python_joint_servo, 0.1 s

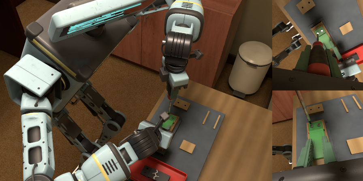R joints 108 55 -77 117 -67 50 -38, 465 -88 931, 2 79 -61, 100 -1 2, 20. L joints 154 7 -97 85 -57 90 120, 455 -30 1060, -1 0 -100, 70 -72 -1, 29. Torso joints 341. Base. Camera 652 -632 1821, -31 56 -77, 88 48 0
right.servo_j([1.890, 0.954, -1.336, 2.040, -1.169, 0.878, -0.666])
right.gripper.move(0.020)
left.servo_j([2.696, 0.118, -1.700, 1.482, -0.993, 1.577, 2.100])
left.gripper.move(0.029)
torso.move(0.341)
base.move(0.000, 0.000, 0.000)

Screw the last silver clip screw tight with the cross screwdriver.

right.servo_j([1.890, 0.952, -1.339, 2.039, -1.174, 0.880, -0.664])
left.servo_j([2.693, 0.119, -1.700, 1.485, -0.996, 1.574, 2.099])
left.gripper.move(0.000)
